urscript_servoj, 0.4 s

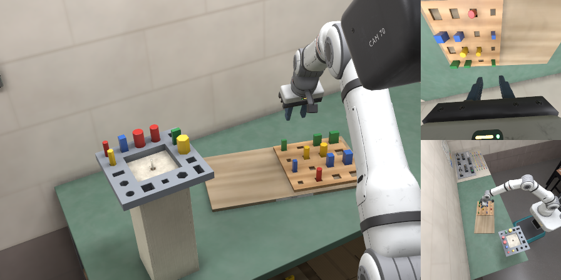R joints 29 46 78 6 32 -13, 704 -342 971, 37 -14 -92, 34 94 -1, 36. Torso joints 536. Camera -229 483 1738, 72 -41 -56, -54 -84 -7
servoj([0.5057, 0.8094, 1.3663, 0.1033, 0.5646, -0.2346])
rq_move(172)
set_torso([0.536])

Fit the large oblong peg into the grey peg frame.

servoj([0.6125, 1.0353, 1.1087, 0.1634, 0.5636, -0.3365])
